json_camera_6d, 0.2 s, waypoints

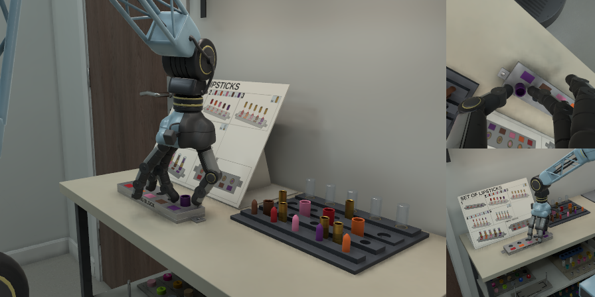R -79 95 908, -5 97 22, -94 -12 31, 28, tips 0 -27 175, 30 96 175, 0 24 178, -30 96 175. Camera 327, 0 -98 -21
{"arm": {"position": [-0.079, 0.095, 0.908], "rotation": [-0.327, 0.192, -0.925, -0.944, -0.119, 0.309], "gripper": 0.028, "thumb": [0.000, -0.027, 0.175], "index": [0.030, 0.096, 0.175], "middle": [0.000, 0.024, 0.178], "ring": [-0.030, 0.096, 0.175]}}

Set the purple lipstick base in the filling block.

{"arm": {"position": [-0.079, 0.085, 0.905], "rotation": [-0.327, 0.192, -0.925, -0.944, -0.120, 0.309], "gripper": 0.031, "thumb": [0.000, -0.031, 0.175], "index": [0.030, 0.097, 0.175], "middle": [0.000, 0.024, 0.178], "ring": [-0.030, 0.096, 0.175]}}
